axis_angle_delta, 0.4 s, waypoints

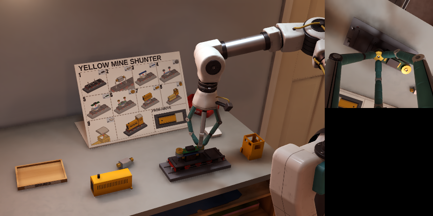R 485 -18 95, 0 0 -100, 19 98 0, 13, tips 0 -14 198, 11 7 198, -11 5 198. Camera -419 768 878, 72 -50 -48, -54 -84 5

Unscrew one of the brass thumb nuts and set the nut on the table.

position: 0.0 0.0 -0.2; rotation: 0.00 0.00 1.00 41.1; gripper: 0.0; thumb: 0.0 1.2 -0.4; index: -1.6 -1.0 -0.6; middle: 1.8 -0.9 -0.7
